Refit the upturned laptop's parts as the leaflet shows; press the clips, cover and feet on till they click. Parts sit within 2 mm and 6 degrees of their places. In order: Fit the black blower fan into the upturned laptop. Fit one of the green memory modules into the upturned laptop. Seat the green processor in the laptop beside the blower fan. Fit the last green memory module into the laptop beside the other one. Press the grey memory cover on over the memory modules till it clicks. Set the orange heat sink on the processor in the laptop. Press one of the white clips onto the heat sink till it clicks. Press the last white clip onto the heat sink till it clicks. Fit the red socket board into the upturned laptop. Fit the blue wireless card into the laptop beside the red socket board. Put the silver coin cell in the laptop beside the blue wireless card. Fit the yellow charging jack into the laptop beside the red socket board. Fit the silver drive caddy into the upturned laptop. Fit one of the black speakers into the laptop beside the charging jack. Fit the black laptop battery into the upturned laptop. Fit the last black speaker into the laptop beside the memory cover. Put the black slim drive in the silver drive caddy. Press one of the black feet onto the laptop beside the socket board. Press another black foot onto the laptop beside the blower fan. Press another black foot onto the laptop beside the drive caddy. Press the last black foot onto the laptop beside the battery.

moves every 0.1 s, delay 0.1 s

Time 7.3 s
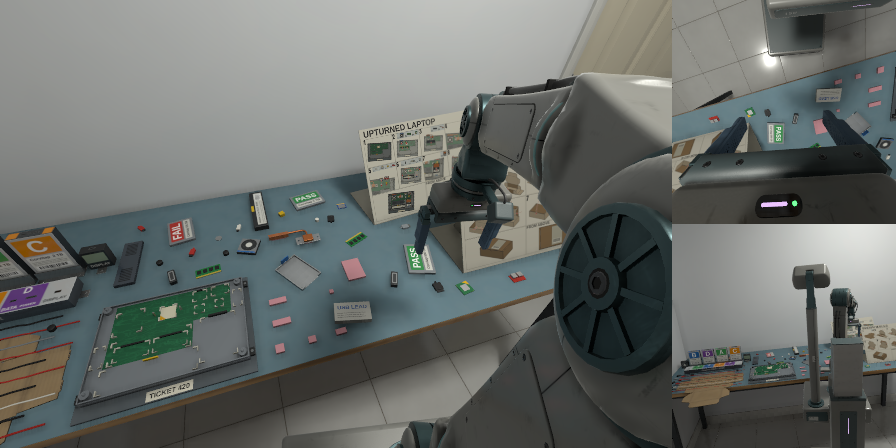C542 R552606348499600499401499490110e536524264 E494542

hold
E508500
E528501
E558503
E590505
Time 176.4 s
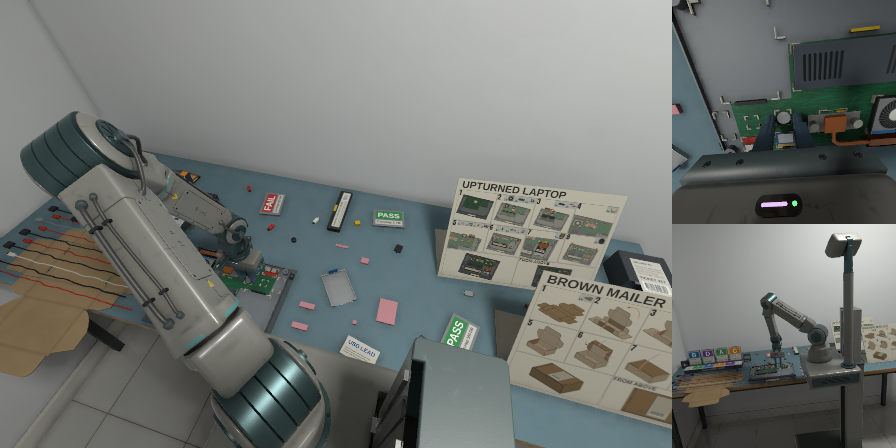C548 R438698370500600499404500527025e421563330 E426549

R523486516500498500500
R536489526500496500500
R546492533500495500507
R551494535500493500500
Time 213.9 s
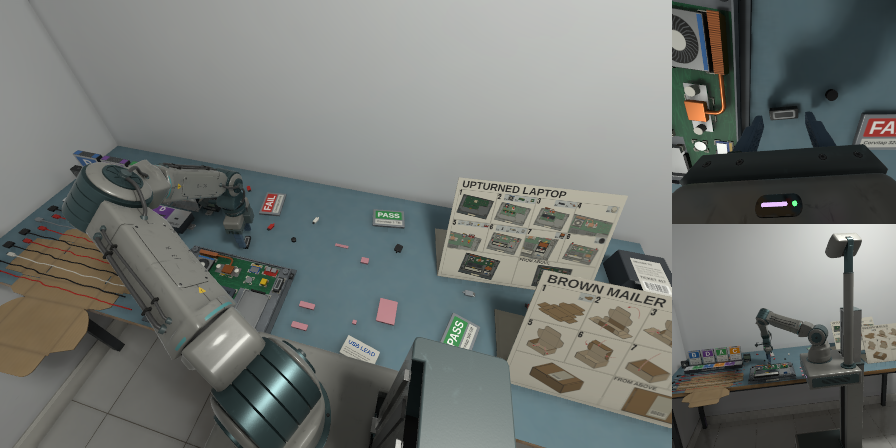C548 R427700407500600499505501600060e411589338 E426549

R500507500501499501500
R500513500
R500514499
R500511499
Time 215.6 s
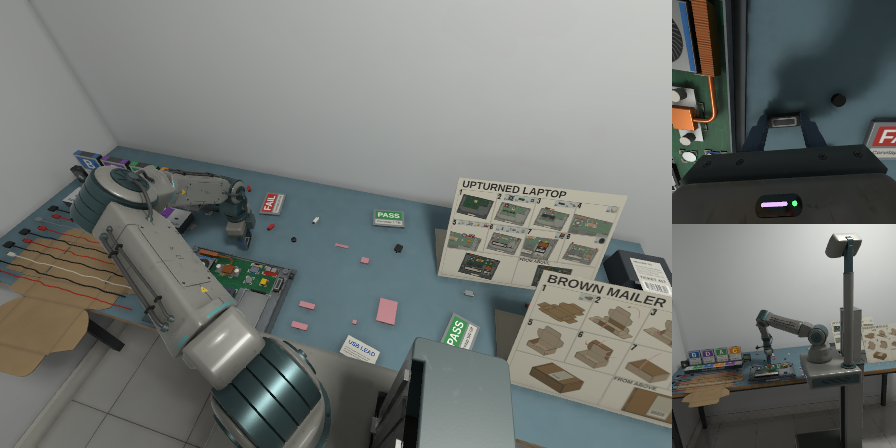C548 R427706407500600500504500600045e412592340 E426549

R499482499
R492478492
R483480484500502500500
R469484473500504500500
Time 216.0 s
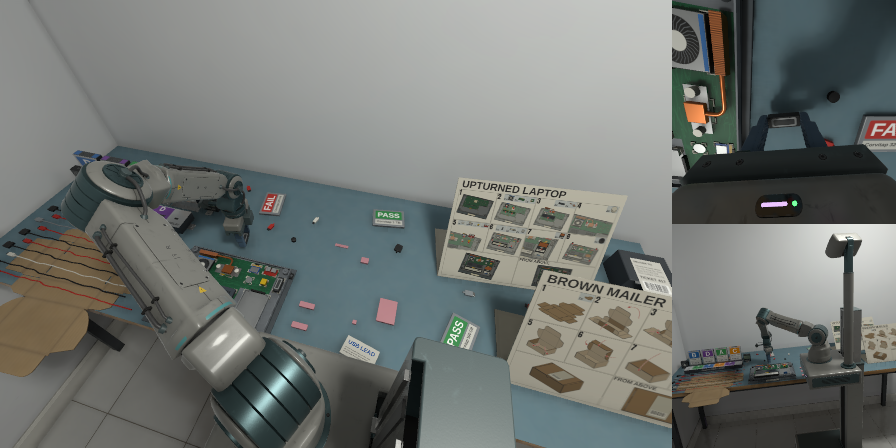C548 R425699404499600500504500600045e410586335 E426549

R458488464499506500500e477488462
R453492459499508499500e474493457
R452496458500509499500e477495457
R453500458500508500500e480497458
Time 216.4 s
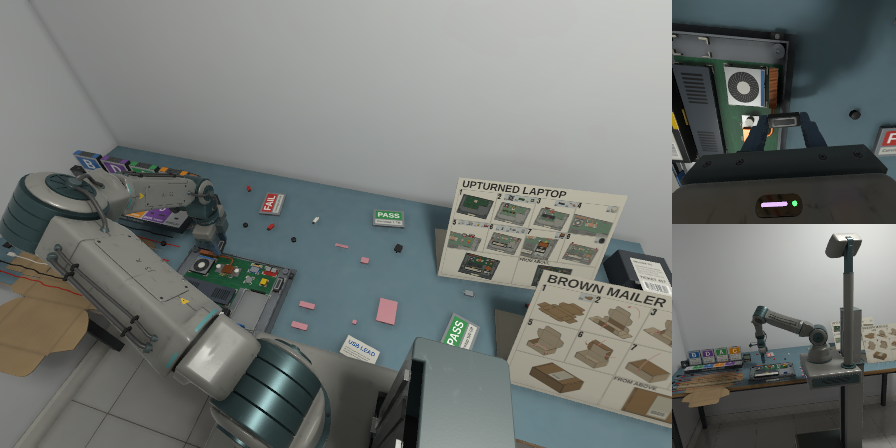C548 R407694389500600500514500599045e400581317 E426549

R454501459500508500500
R458502463500507500500
R464504468499505500500
R475505478499503500500
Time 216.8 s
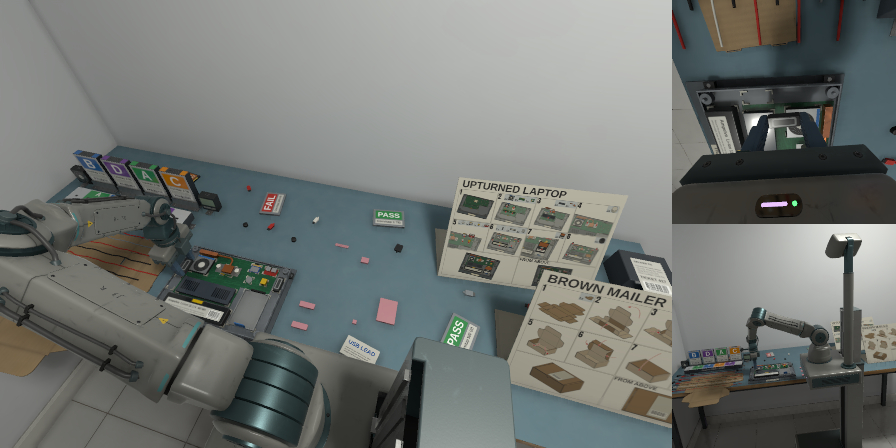C548 R388694372501600500525500597045e394582302 E426549

R486506488
R494504495500501501500
hold
hold
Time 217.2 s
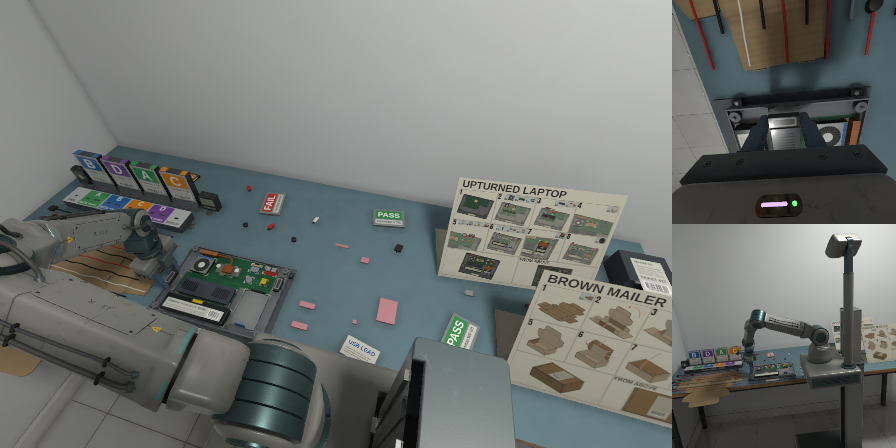C548 R383696367500600500528500596045e392583299 E426549

hold
hold
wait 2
R500506500
R500512500500499500500
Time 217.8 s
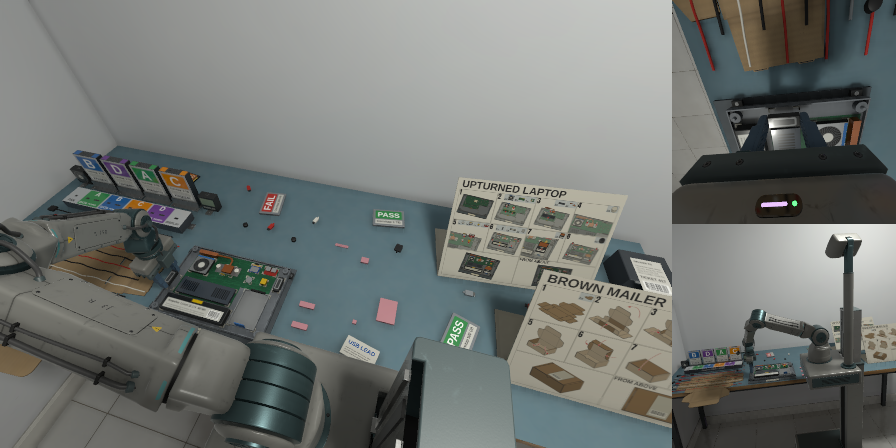C548 R383697367500600500528500596045e392583300 E426549

R500513500
R501509500
R501505500500500500504
R500504500
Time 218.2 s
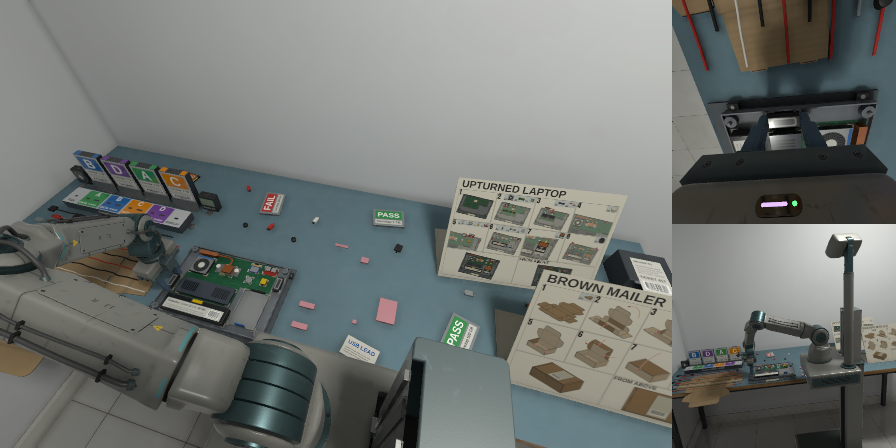C548 R383701367500600500527500596045e392586301 E426549

hold
hold
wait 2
R500500500500500500510
R500500500500500500506
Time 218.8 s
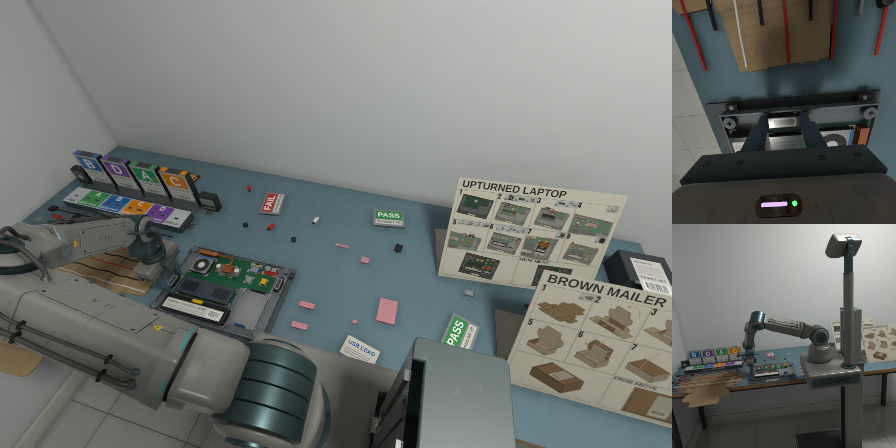C548 R383701367500600500527500596045e392586301 E426549

hold
hold
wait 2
R500491500
R501480500
